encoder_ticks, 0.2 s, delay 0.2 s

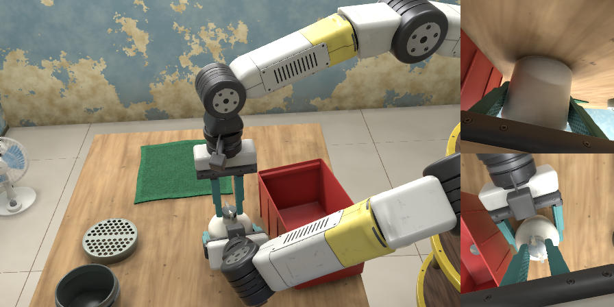R joints -26 69 -18 40 8 75 99, 765 82 128, 0 0 -100, 99 12 0, 29. L joints 28 74 30 63 27 55 -116, 767 71 45, 15 -85 -50, 98 17 0, 89. Camera 723 835 797, 3 -81 -58, -100 0 -6
1756,2835,1840,2499,2145,2900,3175,29,2370,2888,2390,2764,2355,2676,728,89

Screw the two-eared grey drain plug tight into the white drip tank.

1733,2850,1756,2486,2225,2916,3701,0,2369,2889,2390,2764,2355,2675,729,83
